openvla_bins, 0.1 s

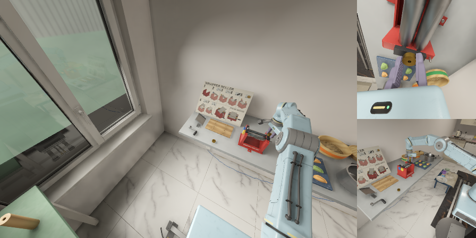R 607 91 797, 1 74 68, -5 -68 74, 27. Base. Camera 749, 0 -74 -67

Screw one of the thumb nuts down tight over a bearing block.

130 128 128 129 157 157 79 128 128 128
